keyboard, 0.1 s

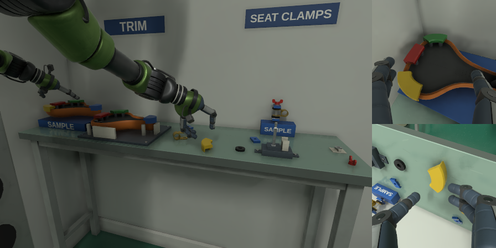R 54 213 676, 40 83 38, -91 41 6, 48, tips 0 -33 146, 12 32 146, -12 32 147. L -584 139 973, -9 58 81, 99 12 3, 126, tips 0 75 145, 12 -74 147, -12 -74 147. Base. Camera 285, 0 28 96, 100 0 0

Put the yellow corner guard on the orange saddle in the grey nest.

R> d2 f5 w1 k1 j4 x1
